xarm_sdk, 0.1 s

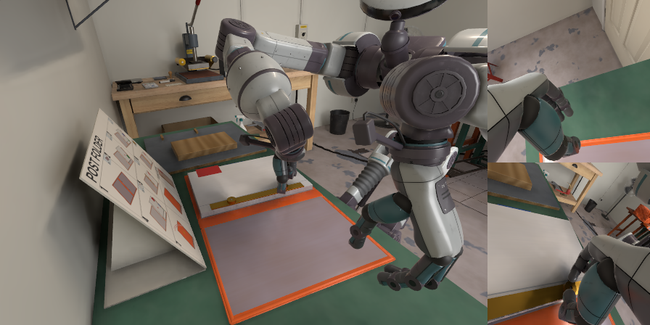R 600 2 25, 1 0 -100, -78 -62 -1, 7, tips 24 37 132, 26 75 136, 9 55 84. L 705 334 109, 10 -43 -90, 7 -90 44, 41, tips 22 -28 153, 30 -88 154, 6 -89 154. Base. Camera 1020 471 434, -46 -76 -46, -84 54 -5
right.set_servo_cartesian([599.6, 1.9, 25.1, -179.2, -0.3, -51.7])
right.set_gripper_position(53)
right.move_thumb(24.2, 37.2, 132.4)
right.move_index(26.5, 75.1, 135.8)
right.move_middle(9.0, 55.0, 83.9)
left.set_servo_cartesian([704.8, 334.4, 109.3, 154.1, -3.5, 6.4])
left.set_gripper_position(290)
left.move_thumb(21.6, -27.6, 153.1)
left.move_index(29.8, -88.4, 154.5)
left.move_middle(6.3, -88.7, 154.5)
base.move(0.0, 0.0, 0.0)

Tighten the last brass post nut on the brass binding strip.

right.set_servo_cartesian([601.8, 3.6, 23.1, -179.8, 0.1, -80.7])
right.set_gripper_position(0)
right.move_thumb(25.0, 43.3, 130.3)
right.move_index(28.4, 65.2, 130.7)
right.move_middle(9.0, 55.2, 83.5)
left.set_servo_cartesian([705.2, 334.3, 108.7, 154.1, -3.4, 6.4])
left.move_thumb(21.5, -27.8, 153.1)
left.move_index(29.8, -88.4, 154.4)
left.move_middle(6.3, -88.5, 154.4)
base.move(0.0, 0.1, 0.0)
